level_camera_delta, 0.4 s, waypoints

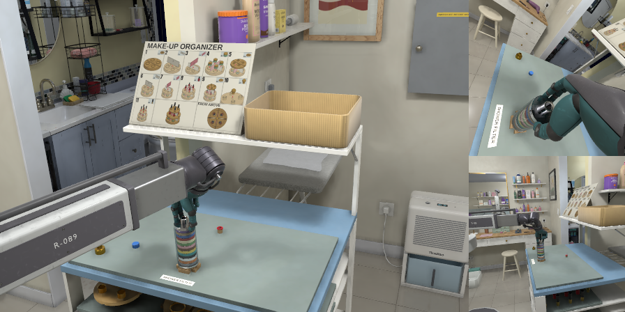R -157 618 1144, 0 100 0, -57 0 82, 50, tips 15 14 122, 24 79 123, 6 78 123, -8 30 75, -18 31 67. Base. Camera 775, -1 35 94, 100 4 0

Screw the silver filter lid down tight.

R501500501499555500485t502518497i499490499m500490498r500498494l502499493 B501499500
